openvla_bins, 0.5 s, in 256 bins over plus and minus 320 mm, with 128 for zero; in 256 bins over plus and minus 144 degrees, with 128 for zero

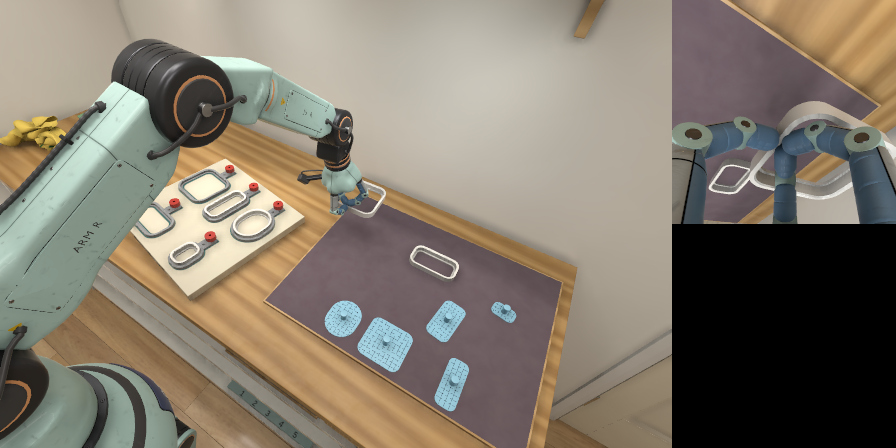R 30 -47 897, 17 61 77, 49 -74 47, 2, tips 0 -13 132, 5 4 132, -5 5 132. Base. Camera 1551, 4 -69 -72

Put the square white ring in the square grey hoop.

75 115 137 128 130 131 18 128 128 128 128 128 128 128 128 128 128 128 128
